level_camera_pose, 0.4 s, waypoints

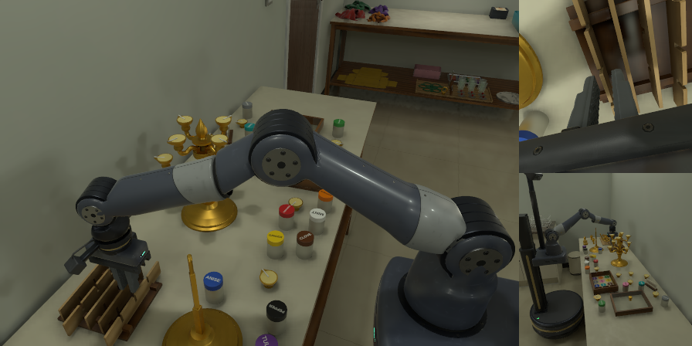R -276 648 529, 1 100 0, -96 1 29, 17. Base. Camera 729, 0 57 82, 100 0 0
R431662382501600500404501529017 B500500500

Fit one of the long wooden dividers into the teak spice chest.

R432677381501600500404500529017
